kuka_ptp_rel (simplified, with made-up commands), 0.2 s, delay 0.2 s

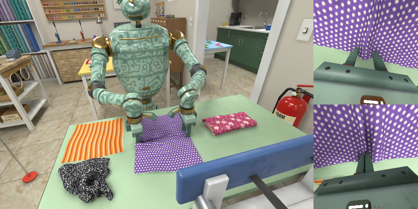R joints 62 14 -51 68 88 -123 -8, 573 -131 813, 0 -1 -100, 100 -1 0, 2. L joints 69 12 -61 63 91 -114 -14, 585 112 813, 0 1 -100, -100 6 0, 44. Torso joints 290. Base. Camera 1136 -158 1338, -84 19 -51, 25 97 -5

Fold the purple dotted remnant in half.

R: GRIP(2.4)
L: PTP_REL {A1 0.03, A2 -0.09, A3 0.03, A4 -0.17, A5 0.06, A6 0.01, A7 -0.13}
L: GRIP(37.5)
